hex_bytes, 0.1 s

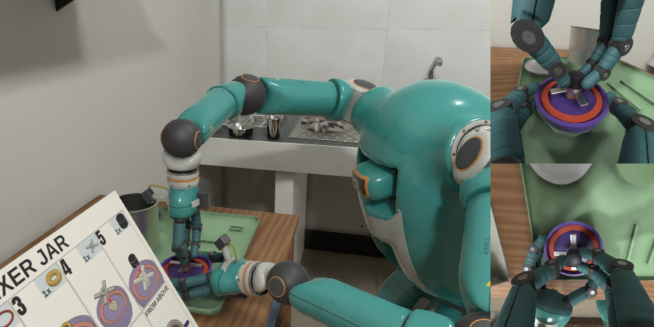R -114 460 811, 0 100 -1, 17 1 99, 13, tips 0 -15 145, 12 17 146, -12 12 146. L -110 495 808, -78 26 57, 58 -7 81, 96, tips 0 58 146, 12 -56 147, -12 -54 147. Base. Camera 533, 0 32 95, 100 0 0

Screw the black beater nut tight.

80B802800801805AD7FFF8008008008008008008008008008008008008008008005C7800800800800800800800800800800800800
